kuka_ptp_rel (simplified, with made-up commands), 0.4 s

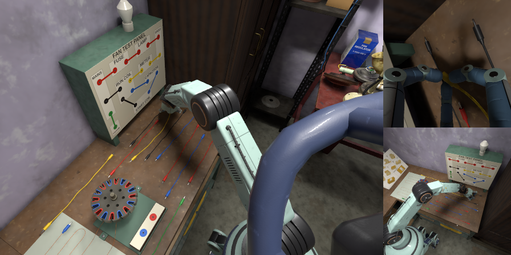R joints 31 46 79 -32 19 -122, 572 -433 51, 33 -47 -82, -39 72 -57, 11, tips 0 -16 132, 11 5 132, -11 5 132. Torso joints 265. Base. Camera 140 236 852, 26 -58 -77, -88 -46 5

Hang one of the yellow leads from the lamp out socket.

PTP_REL {A1 4.68, A2 -1.91, A3 10.08, A4 -3.00, A5 -27.71, A6 -8.23}
GRIP(0.0)
